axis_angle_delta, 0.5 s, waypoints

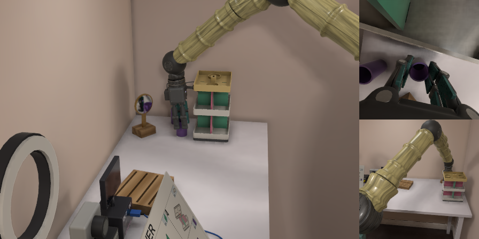R 858 -456 54, -10 -2 -99, -23 97 0, 40. Base. Camera 280 1058 765, 33 -86 -40, -93 -36 0

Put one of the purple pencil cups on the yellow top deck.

position: 1.2 0.3 19.5; rotation: 0.00 -0.01 1.00 31.5; gripper: 3.8
base: 0.0 0.0 0.0
